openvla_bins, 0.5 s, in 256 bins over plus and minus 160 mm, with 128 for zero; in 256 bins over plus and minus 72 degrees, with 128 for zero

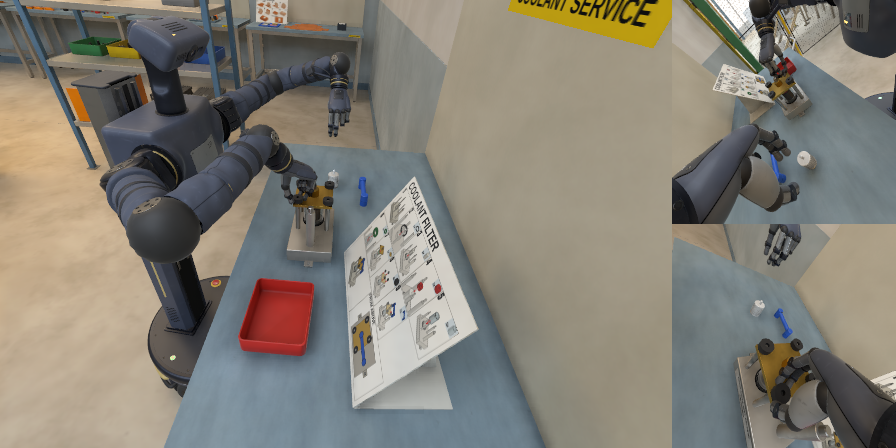R -106 -74 885, -6 78 62, 73 -39 56, 23, tips 16 28 124, 24 64 125, 6 66 125, -10 41 57, -22 41 52. L -11 -336 1153, -6 78 62, -3 -62 78, 38, tips 15 -20 124, 24 -73 125, 6 -74 125, -10 -40 66, -21 -39 60. Base. Camera 1497, 6 -78 -62

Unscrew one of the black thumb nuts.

94 131 118 128 128 128 96 128 118 129 128 136 129 129 135 129 128 127 130 127 129 130 128 128 128 128 128 128 101 128 128 128 128 128 128 128 128 128 128 128 128 128 128 128 128 128 128
